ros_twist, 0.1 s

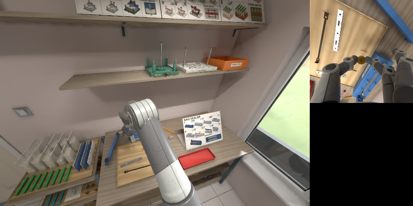R 655 161 139, 0 0 -100, 93 35 0, 17, tips 0 -21 175, 30 94 176, 0 19 177, -30 95 176. Base. Camera 26 131 886, 81 -25 -53, -29 -96 0

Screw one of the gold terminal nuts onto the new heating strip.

twist: {linear: {x: 0.232, y: -0.046, z: 0.001}, angular: {x: 0.00, y: -0.02, z: 0.48}}
gripper: {position: 0.002}
thumb: {thumb_x: 0.000, thumb_y: 0.000, thumb_z: 0.000}
index: {index_x: 0.000, index_y: 0.000, index_z: 0.000}
middle: {middle_x: 0.000, middle_y: 0.000, middle_z: 0.000}
ring: {ring_x: 0.000, ring_y: 0.000, ring_z: 0.000}
cmd_vel: {linear: {x: 0.000, y: 0.000}, angular: {z: 0.00}}
